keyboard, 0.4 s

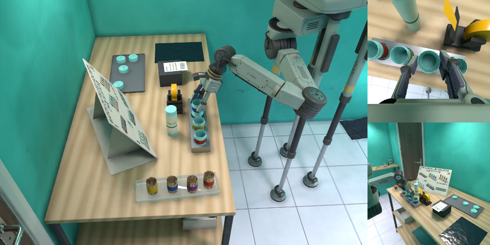R 46 935 1066, -41 91 -10, -23 0 97, 48. Base. Camera 1031, -1 70 71, 100 2 0

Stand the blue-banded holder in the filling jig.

> f25 s1 x9
